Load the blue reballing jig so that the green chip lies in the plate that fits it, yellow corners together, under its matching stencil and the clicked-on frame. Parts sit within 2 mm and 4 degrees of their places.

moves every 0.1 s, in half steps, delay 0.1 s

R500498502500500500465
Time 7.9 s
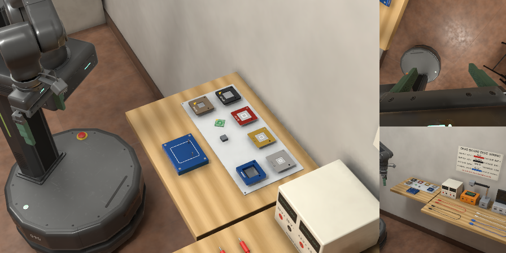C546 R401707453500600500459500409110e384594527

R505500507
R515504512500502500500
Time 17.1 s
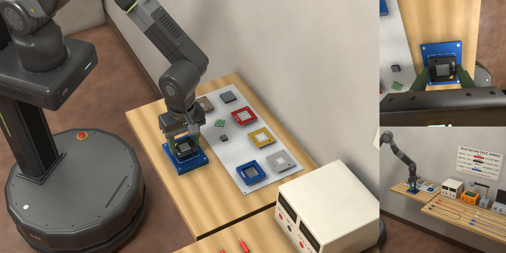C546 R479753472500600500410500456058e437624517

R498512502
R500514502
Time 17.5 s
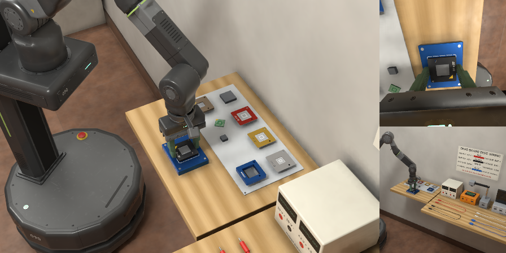C546 R479756472500600500410500456058e439626517

hold
R498500502500500500514
R498500502500500500508
hold
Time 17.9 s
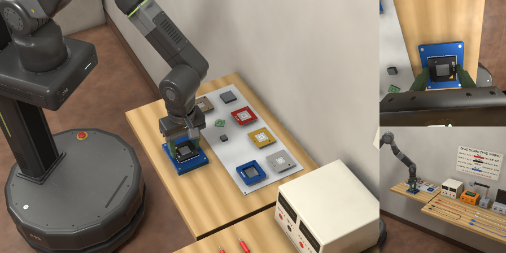C546 R479756472500600500410500456058e439626517

hold
hold
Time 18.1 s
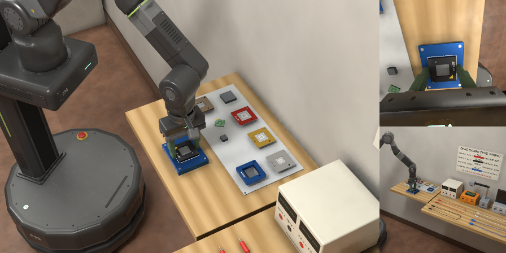C546 R479756472500600500410500456068e439626517

hold
hold
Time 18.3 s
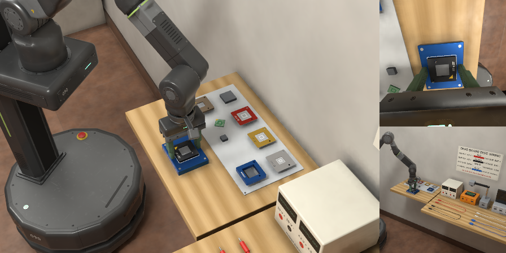C546 R479756472500600500410500456066e439626517

hold
R500486500
R502474504500502500500
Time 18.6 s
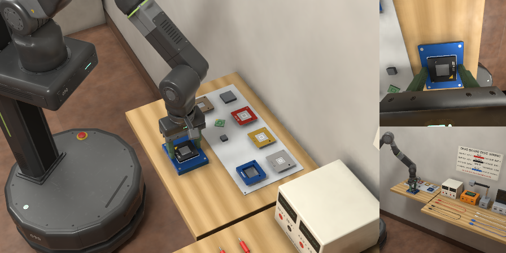C546 R479755472500600500410500456066e438626517

R512462519500512500500
R528460539500524500474
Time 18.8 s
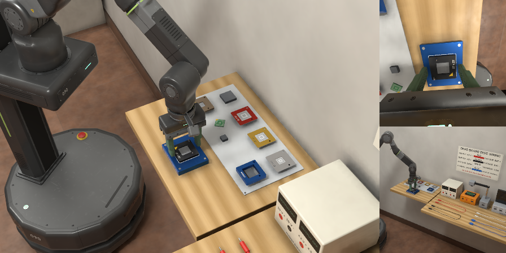C546 R480751474500600500409500459066e437624519

R548470559500536500500
R561486572500546500500
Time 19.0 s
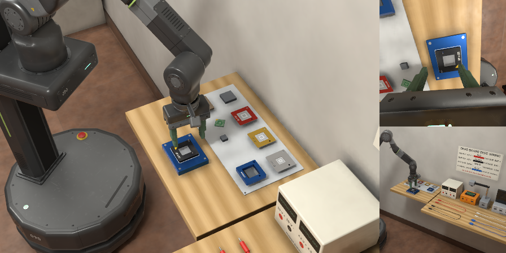C546 R485748479500600500404500471066e438622523

R567496579500552500500
R567500579500554498500
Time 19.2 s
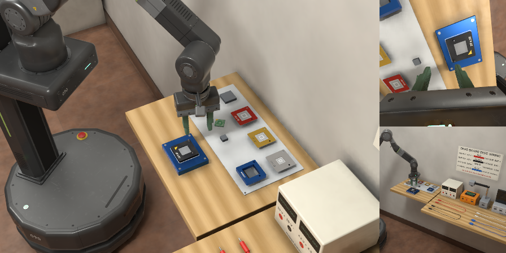C546 R492748488499600500401499490040e441623528

R561508572500548498500
R552520563500540500500
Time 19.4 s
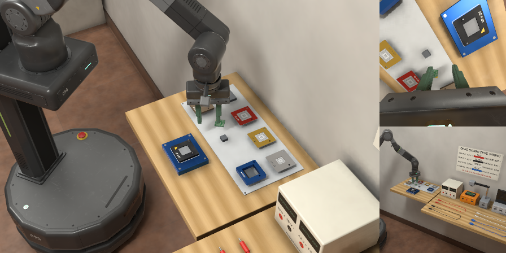C546 R497748494500600500400500504040e443623531

R532534539500526500500
R512542517500512498500
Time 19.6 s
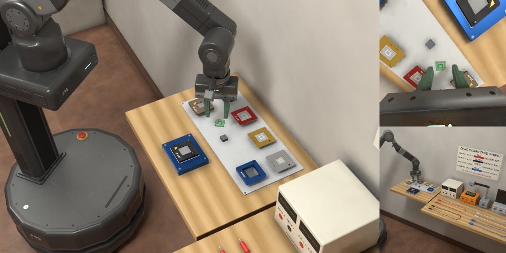C546 R503752501499600500402499519040e448627535

R502536504
R500522502
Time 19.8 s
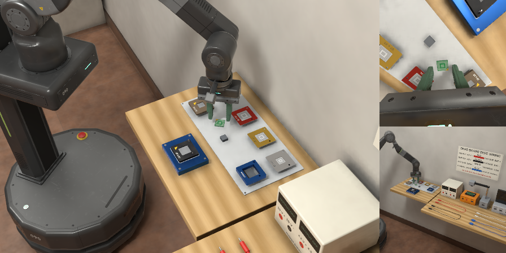C546 R503756501500600500402500521040e450629535

R498510500500500500500
hold
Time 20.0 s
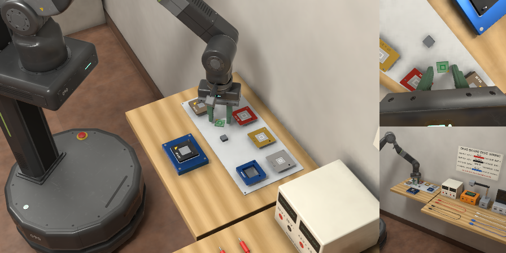C546 R503757501500600500402500520040e450630535

hold
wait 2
R498502500
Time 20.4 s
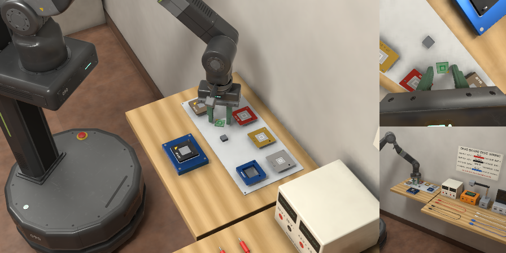C546 R503758501500600500402500521040e451630535

R498504500
R498506500
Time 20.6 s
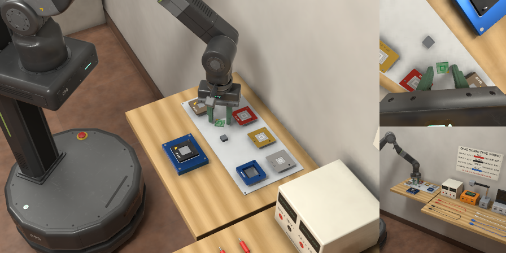C546 R503758501500600500402500521040e451631535

R498506500
hold
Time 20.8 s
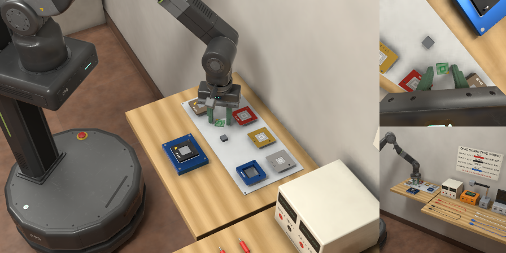C546 R503759501500600500402500521040e451631535

hold
R500498502500500500483
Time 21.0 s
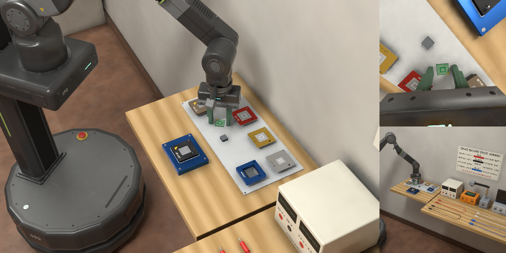C546 R503759501500600500402500521040e451631534

hold
hold
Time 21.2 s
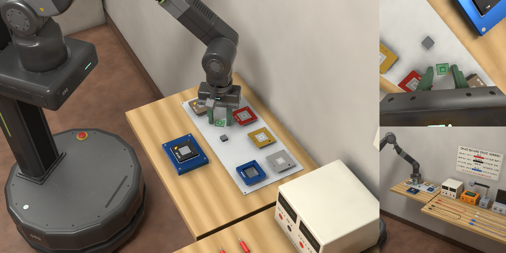C546 R503759501500600500402500521040e451631535

hold
hold
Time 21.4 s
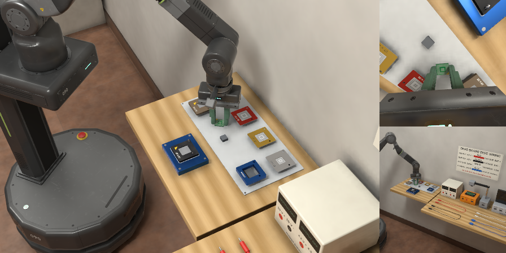C546 R503759501500600500402500521026e451631535

hold
R498488500
R496474500500498500500
R493454493500496500500
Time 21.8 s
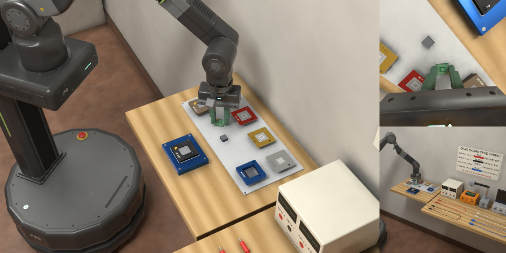C546 R503758501500600500402500520026e450630535

R485444484500490500500
R465452464500476500500
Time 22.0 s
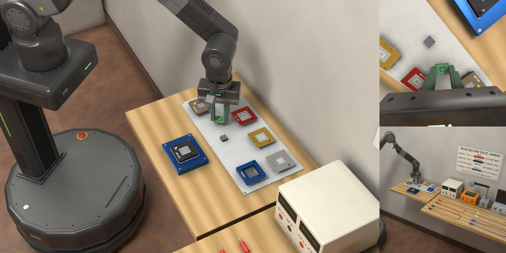C546 R503753500500600500402500518026e447626535

R447470443500462500500
R435486429500452500500
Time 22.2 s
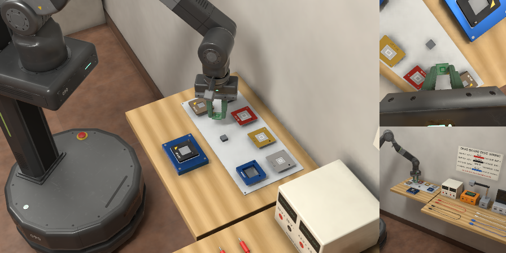C546 R500749497500600500401500511026e445624534

R431496425500450500500
R433498427500452500500
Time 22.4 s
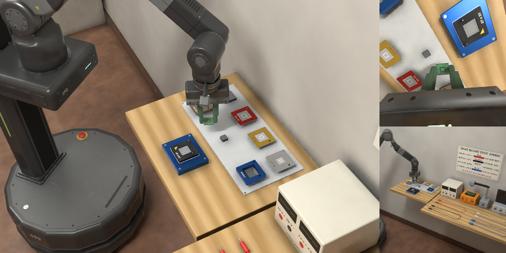C546 R493747490500600500400500494026e441622529

R438500432500454502500
R451508447500462502500
